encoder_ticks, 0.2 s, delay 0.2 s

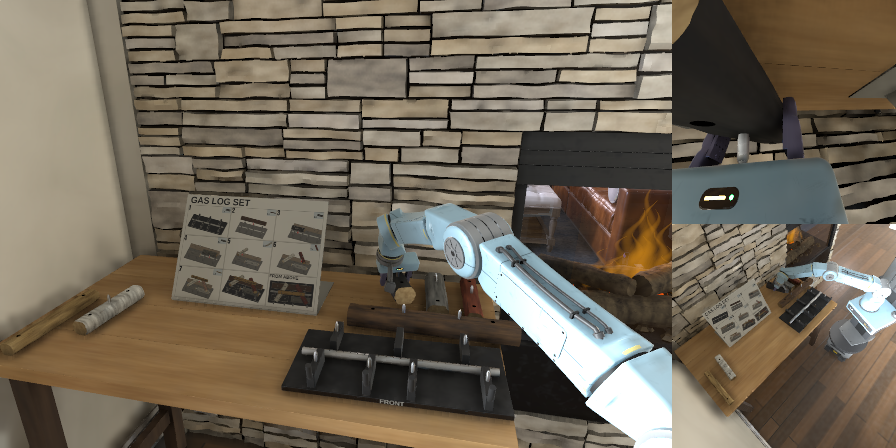R joints 33 68 -8 43 -11 54 -3, 691 -465 63, 28 -29 -92, 74 68 1, 55. Torso joints 488. Base. Camera 189 520 615, 52 -78 -33, -84 -55 -2
2420,2823,1958,2534,1923,2660,2017,55,488,0,0,2048

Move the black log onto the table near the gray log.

2421,2854,1955,2528,1930,2630,2037,46,488,0,0,2048
